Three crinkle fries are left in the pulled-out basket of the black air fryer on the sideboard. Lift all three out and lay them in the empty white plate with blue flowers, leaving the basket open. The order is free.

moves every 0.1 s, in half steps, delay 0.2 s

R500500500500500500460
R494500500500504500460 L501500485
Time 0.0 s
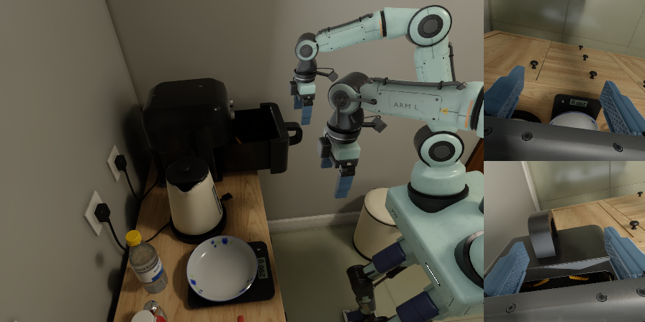C541 R543637465500600500509500400094e613562444 L548629376500600500509500400094e603564326

R485500501500512500460 L503500465
R473502503503522499473 L505500436
R461502502503532499500 L507500415
R452504503505540498500 L510500397
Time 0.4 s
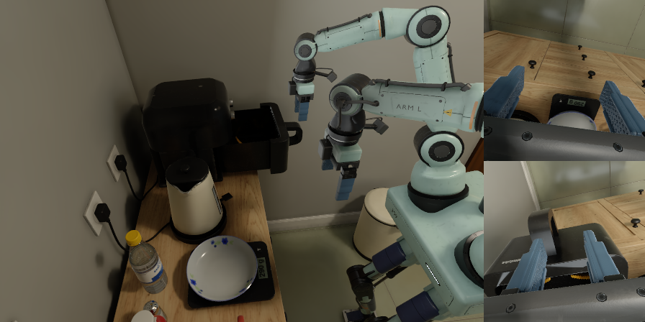C541 R541637465500600500504500400029e612563444 L548629372500600500509500400094e605563323

R445504505505544498500 L510500384
R442504506505548498500 L510500378
R440504505504550500500 L512500374
R442506506506550500500 L511500376
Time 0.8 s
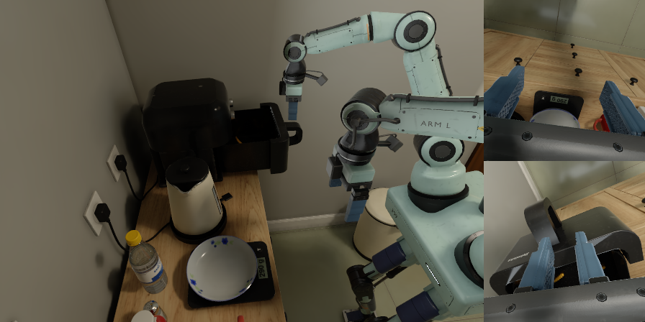C541 R533637466502600503480503402029e603566446 L550629354500600500509500400094e612561313

R444508506506550500500 L513500383
R444508506506548500500 L510500395
R446510507506548500500 L509500409
R448512508506548500500 L506500434
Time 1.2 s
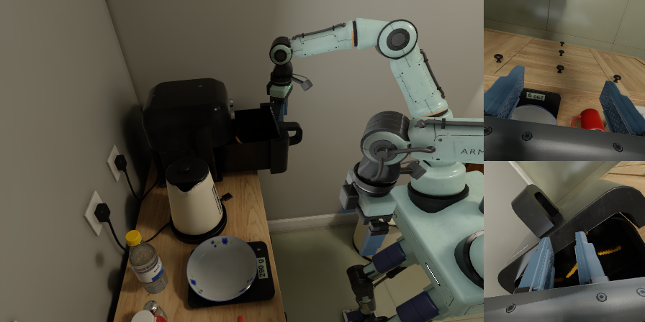C541 R524638467503600505454506411029e594571446 L552629335500600500509500400094e620561306

R450514507508550501500 L504500463
R453516506507550503500
R457518507507550503500
R460522508507548503500
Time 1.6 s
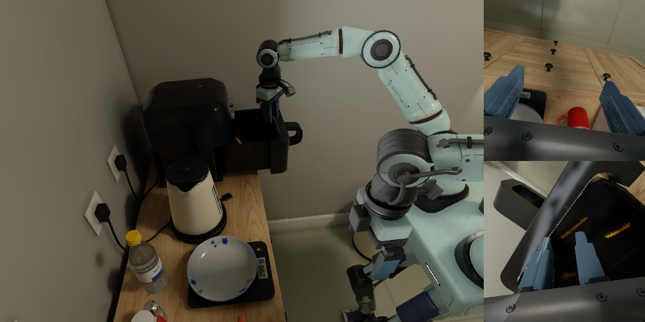C541 R516640468505600508432509428029e585577445 L553629326500600500509500400094e623561303

R465524508507548503500
R471528508507548503500
R475532510507550503500
R479536509507550503500 L500500500
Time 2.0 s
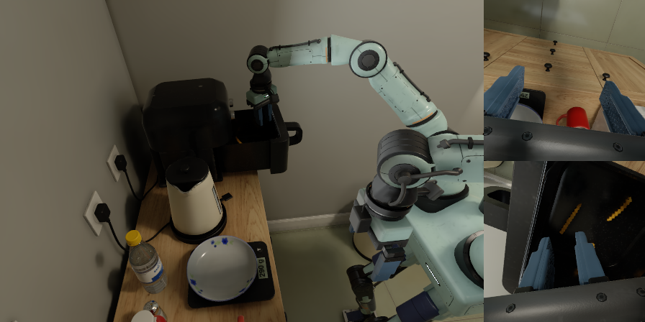C541 R510644469506599510414510449029e579582444 L553629326500600500509500400094e623561303

R483540511507548503500
R488544510507548503500
R491548512509548504500
R494552510509548504500
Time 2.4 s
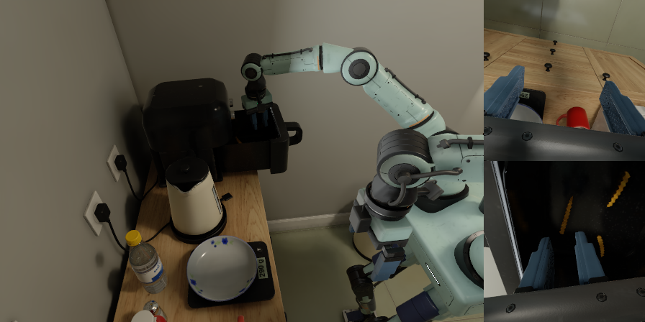C541 R507650471508599513404511475029e574587443 L553629326500600500509500400094e623561303

R496554511509548504500
R500556511509546504500
R502554511507542503500
R503550510507536505500
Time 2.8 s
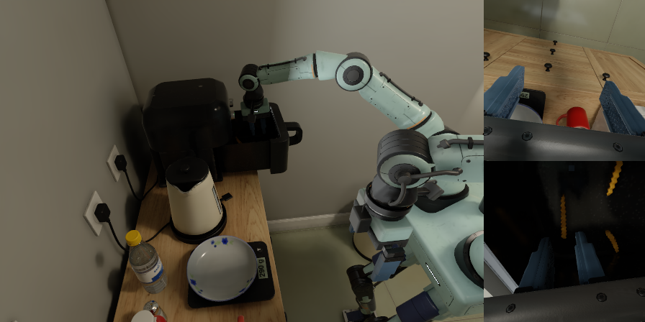C541 R506659473510598515400510502029e571590443 L553629326500600500509500400094e623561303

R503544508505530504500
R502532505506522502500
R501518503
hold
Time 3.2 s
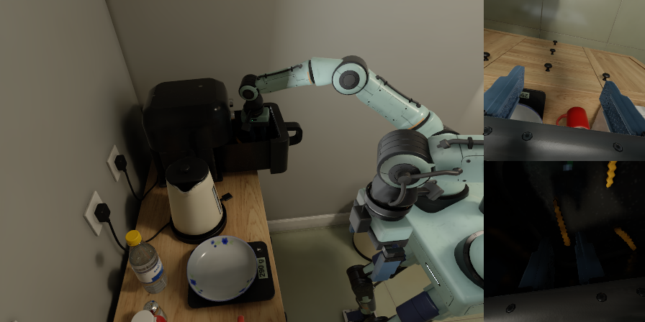C541 R506666474511598517402507521029e570592443 L553629326500600500509500400094e623561303

hold
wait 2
R501506503500504500500
R505514504502510501500
R506524507504516501500
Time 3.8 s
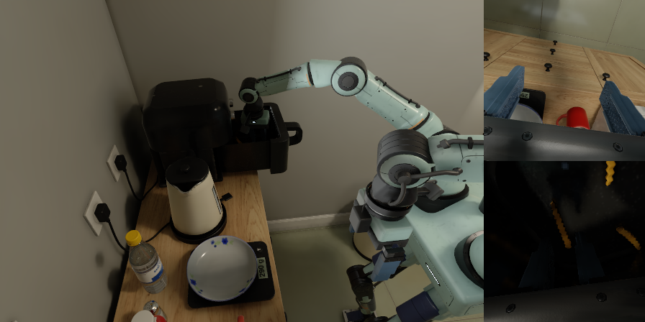C541 R506667474511598517403507523029e569592442 L553629326500600500509500400094e623561303

R508534507503520503500
R506542507503518503500
R508546507502514501500
R506542507502510501500
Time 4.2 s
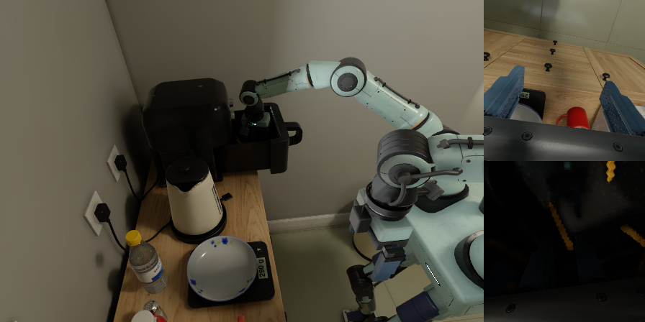C541 R507671475512598518405506531029e569593442 L553629326500600500509500400094e623561303

R504534506
R501522503
R502512501500500500500
R500504500
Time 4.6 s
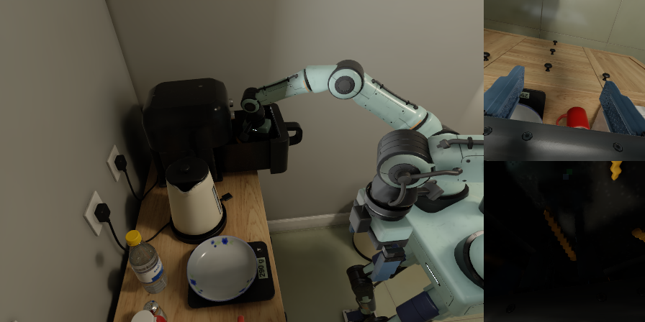C541 R508678476512598518407505536029e568595443 L553629326500600500509500400094e623561303

hold
hold
R500502500
R500498500500500500497
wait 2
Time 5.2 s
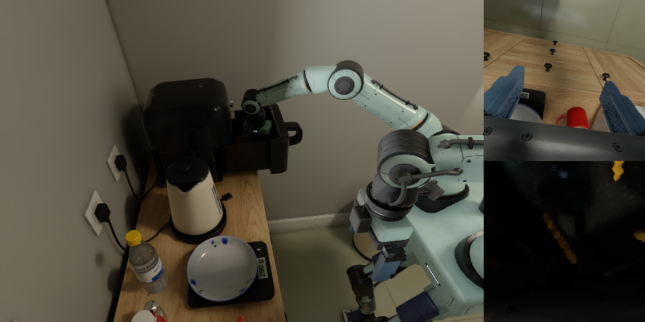C541 R508678476512598518407505536029e568595443 L553629326500600500509500400094e623561303

R500498500500500500497
hold
R500500500500500500497
hold
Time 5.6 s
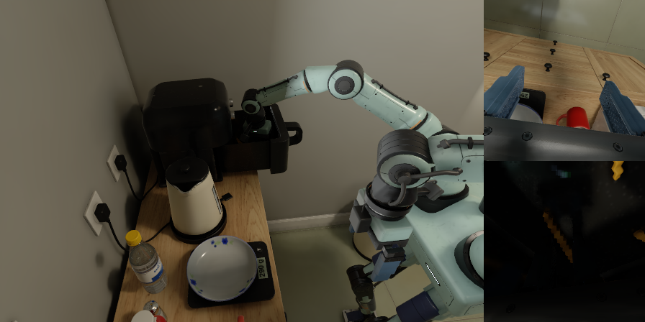C541 R508678476512598518407505536022e568595443 L553629326500600500509500400094e623561303

R500500500500500500497
hold
R500500500500500500497
hold
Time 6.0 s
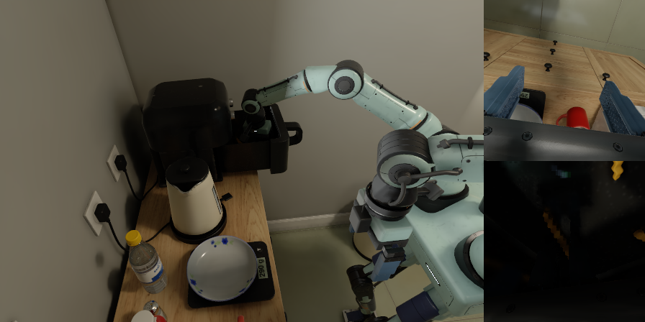C541 R508678476512598518407505536016e568595443 L553629326500600500509500400094e623561303

R500500500500500500497
hold
R500500500500500500497
hold
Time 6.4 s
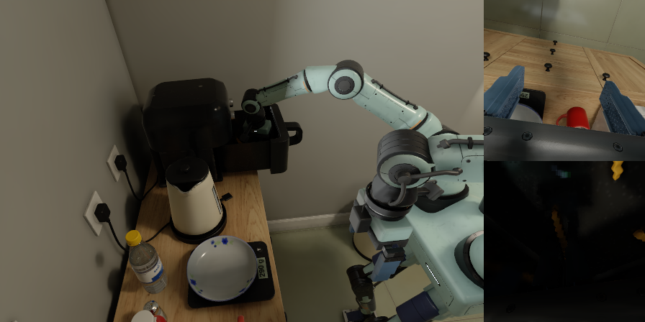C541 R508678476512598518407505536010e568595443 L553629326500600500509500400094e623561303

hold
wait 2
R500482496500498500496
R497460492498496499500
R495434485497492503500
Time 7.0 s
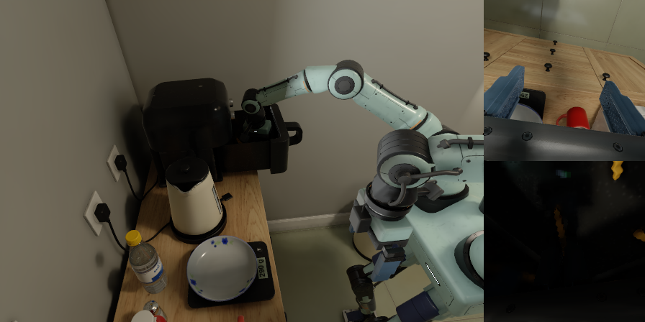C541 R508678476512598518407505536008e568595443 L553629326500600500509500400094e623561303

R495416479494486504509
R494398470492480505500
R493386461490474505500
R489382444489466506500
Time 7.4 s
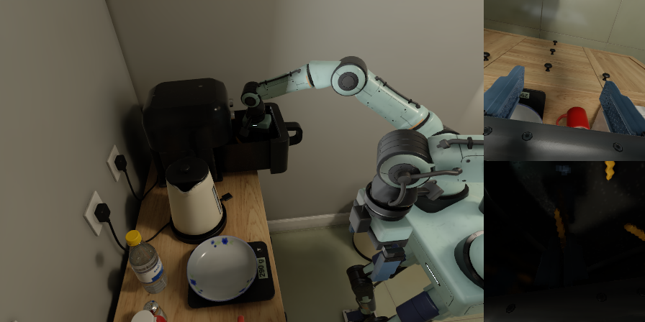C541 R508667474510598517405504531008e572589442 L553629326500600500509500400094e623561303

R487384427488462508500
R484400408489458511500
R481416392491456512500
R477440376492454510509
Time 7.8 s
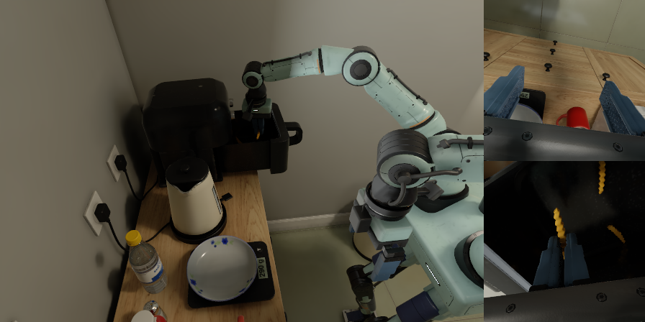C541 R506649465503599512401501513008e577581440 L553629326500600500509500400094e623561303

R474458366494452510500
R475480360496454509500
R473494357496456509500e501490470
R474506355498458510500e492498469
